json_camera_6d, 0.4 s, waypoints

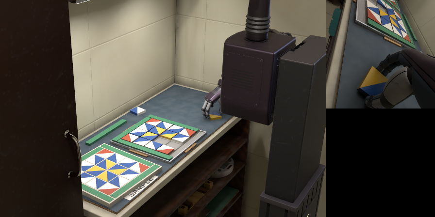R 208 25 2072, -2 91 42, -90 16 -40, 46, tips 13 8 105, 20 67 105, 5 67 105, -9 34 55, -18 33 50. Base. Camera 933, 1 -90 -43
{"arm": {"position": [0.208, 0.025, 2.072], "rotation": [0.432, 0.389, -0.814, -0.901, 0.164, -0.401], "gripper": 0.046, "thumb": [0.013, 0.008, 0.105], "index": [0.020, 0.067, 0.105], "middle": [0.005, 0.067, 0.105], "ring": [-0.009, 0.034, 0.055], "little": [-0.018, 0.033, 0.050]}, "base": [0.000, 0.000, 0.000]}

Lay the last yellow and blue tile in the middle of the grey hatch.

{"arm": {"position": [0.207, 0.015, 2.066], "rotation": [0.428, 0.389, -0.815, -0.903, 0.162, -0.397], "gripper": 0.028, "thumb": [0.014, 0.033, 0.101], "index": [0.019, 0.054, 0.103], "middle": [0.005, 0.056, 0.102], "ring": [-0.009, 0.034, 0.052], "little": [-0.017, 0.034, 0.047]}, "base": [0.000, 0.000, 0.000]}
